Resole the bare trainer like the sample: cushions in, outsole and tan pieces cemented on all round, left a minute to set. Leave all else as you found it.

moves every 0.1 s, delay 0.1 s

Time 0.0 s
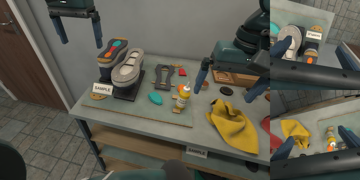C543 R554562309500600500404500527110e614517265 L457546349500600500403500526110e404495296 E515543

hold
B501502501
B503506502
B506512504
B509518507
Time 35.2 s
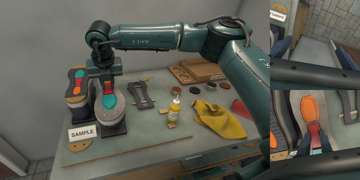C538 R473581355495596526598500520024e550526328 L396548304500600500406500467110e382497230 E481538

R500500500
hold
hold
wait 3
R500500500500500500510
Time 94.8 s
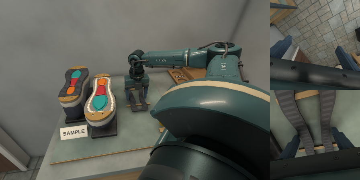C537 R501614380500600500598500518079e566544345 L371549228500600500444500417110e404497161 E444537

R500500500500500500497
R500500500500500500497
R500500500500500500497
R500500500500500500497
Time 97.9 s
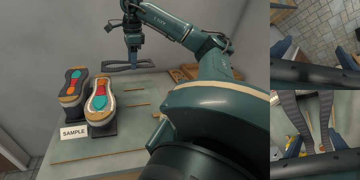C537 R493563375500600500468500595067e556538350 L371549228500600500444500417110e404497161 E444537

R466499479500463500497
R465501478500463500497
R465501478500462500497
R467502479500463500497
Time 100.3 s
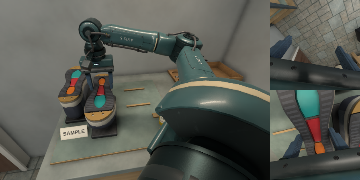C537 R466581358500600500401500484067e539540355 L371549228500600500444500417110e404497161 E444537

R500504500
R500505500
R500500500
hold
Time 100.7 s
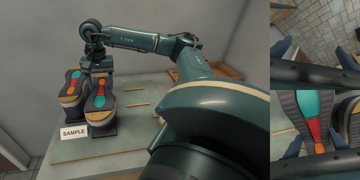C537 R465581358500600500401500484067e539540355 L371549228500600500444500417110e404497161 E444537

hold
R500499500500500500497
R500499500500500500497
R500500500500500500497
R500500500500500500497
R501501500500500500497
R501502500500500500497
R500502500500500499497
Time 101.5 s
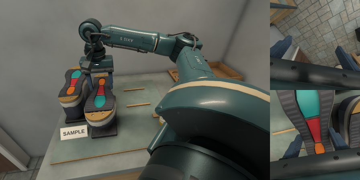C537 R466581358500600500401500484067e540540355 L371549228500600500444500417110e404497161 E444537

R500503500500500499497
R500503500500500500497
hold
hold
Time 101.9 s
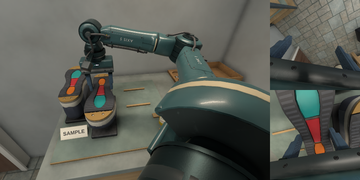C537 R465582358500600500401500484068e539540355 L371549228500600500444500417110e404497161 E444537

R501501500500500500506
R500500500500500500506
R500500500500500500506
hold
R500500500500500500506
R500500500500500500510
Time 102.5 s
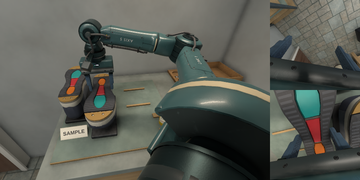C537 R465582358500600500401500484071e539540355 L371549228500600500444500417110e404497161 E444537

R500500500500500500509
hold
hold
R500498500
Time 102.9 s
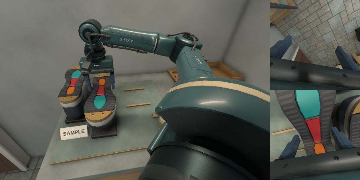C537 R465582358500600500401500484080e539540355 L371549228500600500444500417110e404497161 E444537

R501490500
R503481497500500500530
R510474487
R518471477
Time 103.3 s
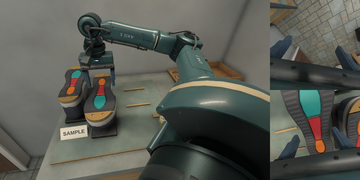C537 R468574355500600500401500484091e540538354 L371549228500600500444500417110e404497160 E444537

R523473471
R525475468
R526477468
R525478469
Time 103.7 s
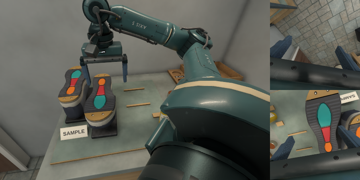C537 R478563342500600500401500484110e547536353 L371549228500600500444500417110e404497161 E444537

R519483476
R513489484
R506494492
hold
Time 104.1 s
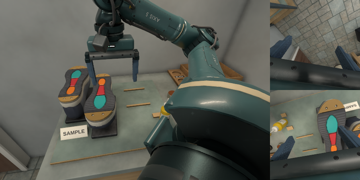C537 R484557334500600500401500484110e549535352 L371549228500600500444500417110e404497161 E444537

R500500500
hold
hold
hold
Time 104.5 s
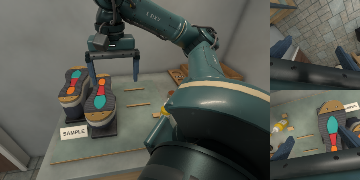C537 R484557334500600500401500484110e549535352 L371549228500600500444500417110e404497161 E444537

hold
hold
hold
hold
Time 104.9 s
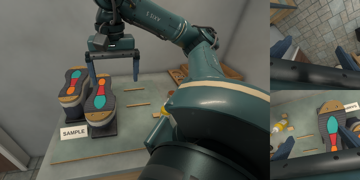C537 R484557334500600499401500484110e549535352 L371549228500600500444500417110e404497161 E444537

hold
hold
hold
hold
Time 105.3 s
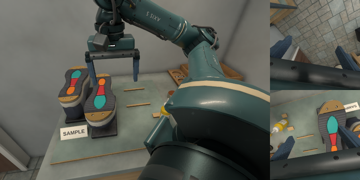C537 R484557334500600499401500484110e549535352 L371549228500600500444500417110e404497161 E444537

hold
hold
hold
hold
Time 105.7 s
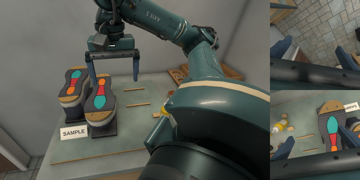C537 R484557334500600499401500484110e549535352 L371549228500600500444500417110e404497161 E444537

hold
hold
hold
hold
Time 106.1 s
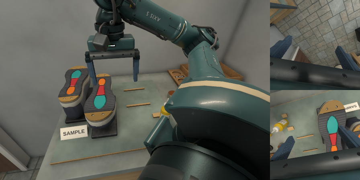C537 R484557334500600499401500484110e549535352 L371549228500600500444500417110e404497161 E444537

hold
hold
hold
hold
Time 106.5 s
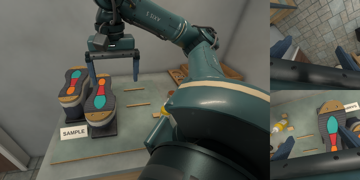C537 R484557334500600499401500484110e549535352 L371549228500600500444500417110e404497161 E444537

hold
hold
hold
hold
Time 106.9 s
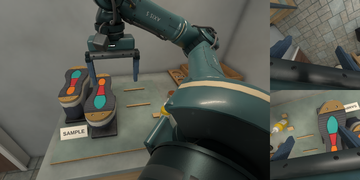C537 R484557334500600499401500484110e549535352 L371549228500600500444500417110e404497161 E444537

hold
hold
hold
hold
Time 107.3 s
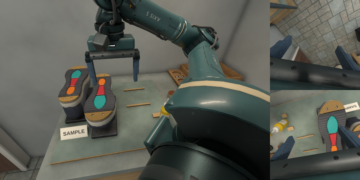C537 R484557334500600499401500484110e549535352 L371549228500600500444500417110e404497161 E444537

hold
hold
hold
hold
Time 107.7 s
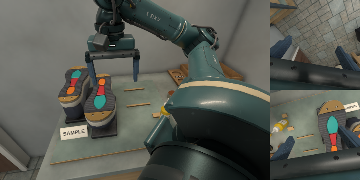C537 R484557334500600499401500484110e549535352 L371549228500600500444500417110e404497161 E444537

hold
hold
hold
hold
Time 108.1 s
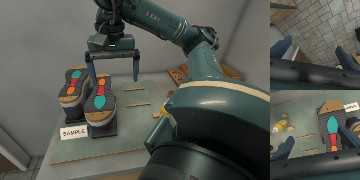C537 R484557334500600499401500484110e549535352 L371549228500600500444500417110e404497161 E444537

hold
hold
hold
hold
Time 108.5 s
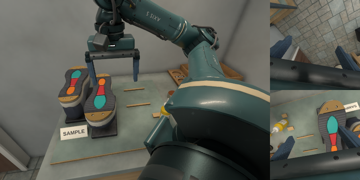C537 R484557334500600499401500484110e549535352 L371549228500600500444500417110e404497161 E444537

hold
hold
hold
hold
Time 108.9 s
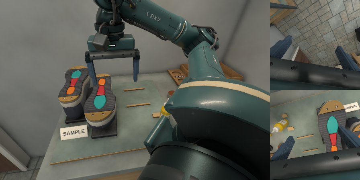C537 R484557334500600499401500484110e549535352 L371549228500600500444500417110e404497161 E444537

hold
hold
hold
hold
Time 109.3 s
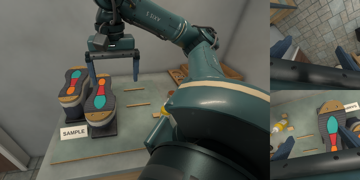C537 R484557334500600499401500484110e549535352 L371549228500600500444500417110e404497161 E444537

hold
hold
hold
hold
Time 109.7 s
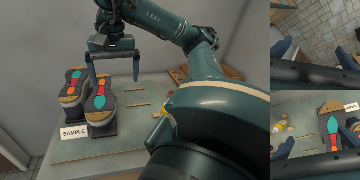C537 R484557334500600499401500484110e549535352 L371549228500600500444500417110e404497161 E444537

hold
hold
hold
hold
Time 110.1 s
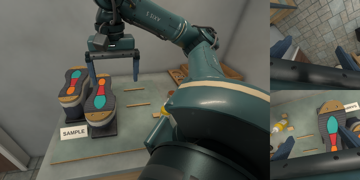C537 R484557334500600499401500484110e549535352 L371549228500600500444500417110e404497161 E444537

hold
hold
hold
hold
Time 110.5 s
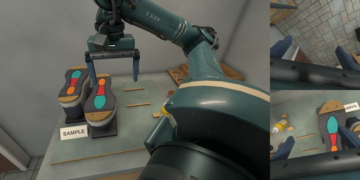C537 R484557334500600499401500484110e549535352 L371549228500600500444500417110e404497161 E444537

hold
hold
hold
hold
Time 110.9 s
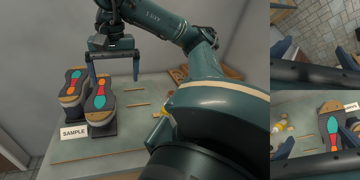C537 R484557334500600499401500484110e549535352 L371549228500600500444500417110e404497161 E444537

hold
hold
hold
hold
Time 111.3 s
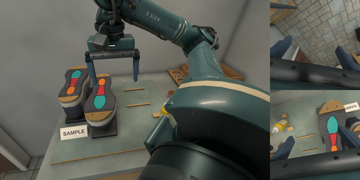C537 R484557334500600499401500484110e549535352 L371549228500600500444500417110e404497161 E444537

hold
hold
hold
hold
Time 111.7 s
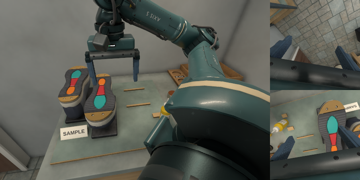C537 R484557334500600499401500484110e549535352 L371549228500600500444500417110e404497161 E444537

hold
hold
hold
hold
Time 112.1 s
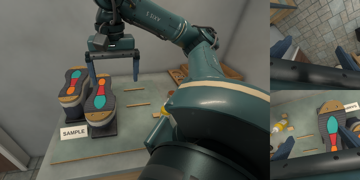C537 R484557334500600499401500484110e549535352 L371549228500600500444500417110e404497161 E444537

hold
hold
hold
hold
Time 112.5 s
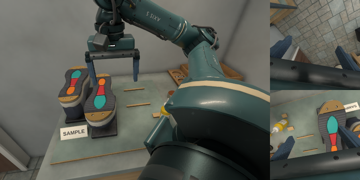C537 R484557334500600499401500484110e549535352 L371549228500600500444500417110e404497161 E444537

hold
hold
hold
hold
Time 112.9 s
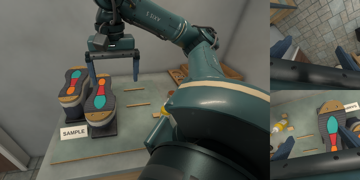C537 R484557334500600499401500484110e549535352 L371549228500600500444500417110e404497161 E444537

hold
hold
hold
hold
